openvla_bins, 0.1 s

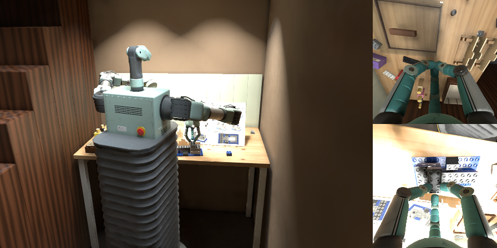R 39 97 1827, 1 94 35, -87 -16 46, 20, tips 0 -16 147, 17 10 146, -16 9 147. L -239 -45 1999, 1 94 35, 49 30 -82, 0, tips 0 8 146, 8 -3 147, -6 -4 147. Base. Camera 810, -1 -94 -34

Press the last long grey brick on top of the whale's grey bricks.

128 128 127 128 128 128 21 128 129 128 127 128 128 129 128 128 128 128 128 128 128 128 0 128 128 128 128 128 128 128 128 128 128 128 128
